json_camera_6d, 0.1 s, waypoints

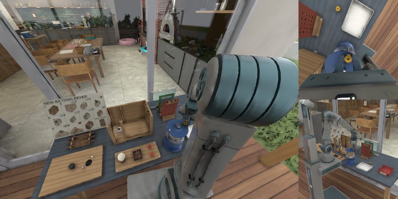R 229 150 646, 0 76 66, 74 44 -51, 24. Base. Camera 758, 0 -76 -65
{"arm": {"position": [0.229, 0.150, 0.646], "rotation": [0.675, -0.482, 0.559, 0.738, 0.444, -0.508], "gripper": 0.024}, "base": [0.000, 0.000, 0.000]}

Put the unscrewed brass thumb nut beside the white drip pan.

{"arm": {"position": [0.229, 0.149, 0.646], "rotation": [0.675, -0.480, 0.560, 0.738, 0.442, -0.510], "gripper": 0.000}, "base": [0.000, 0.000, 0.000]}
